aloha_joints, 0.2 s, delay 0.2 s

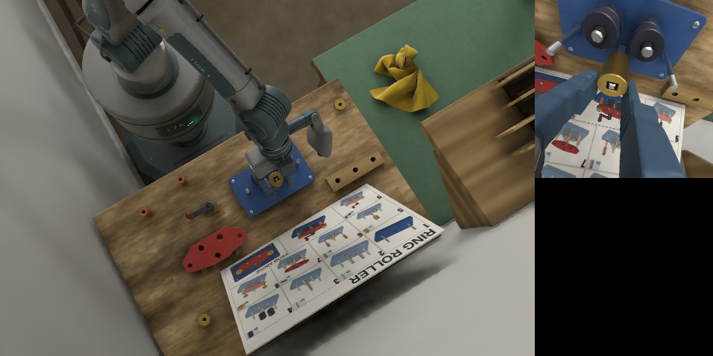R joints -20 7 118 -15 35 32, 520 143 102, 38 -1 -92, 3 100 0, 32. Torso joints 39. Camera 633 26 1033, -15 9 -98, 52 85 0
[-0.355, 0.120, 2.057, -0.257, 0.610, 0.565, 0.36, 0.039]

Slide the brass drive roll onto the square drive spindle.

[-0.355, 0.133, 2.067, -0.266, 0.589, 0.576, 0.22, 0.040]
